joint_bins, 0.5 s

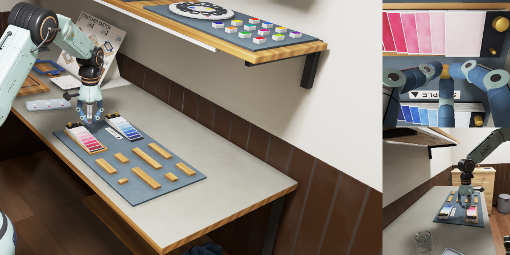R joints -36 31 88 -6 55 -28, 433 320 71, 0 -1 -100, 39 92 -1, 8, tips 0 -14 147, 10 6 146, -10 6 146. Torso joints 274. Base. Camera -144 -1111 833, 53 72 -44, 83 -54 10

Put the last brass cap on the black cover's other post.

110 140 111 126 135 146 0 128 128 128 128 128 128 128 128 128 128 128 128 128
